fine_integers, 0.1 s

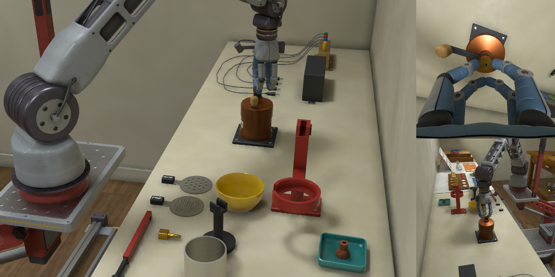R 693 522 985, -1 0 -100, -33 95 0, 19, tips 18 -17 146, 18 17 146, -18 5 142, -18 -5 142. Camera 855 -997 1619, -19 86 -47, 98 21 0
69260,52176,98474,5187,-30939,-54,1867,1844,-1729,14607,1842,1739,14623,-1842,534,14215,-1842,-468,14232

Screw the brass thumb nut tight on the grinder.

69316,51268,98470,-2683,-31256,64,376,1871,660,13413,1842,-1837,12728,-1842,-1658,12864,-1842,1786,12918
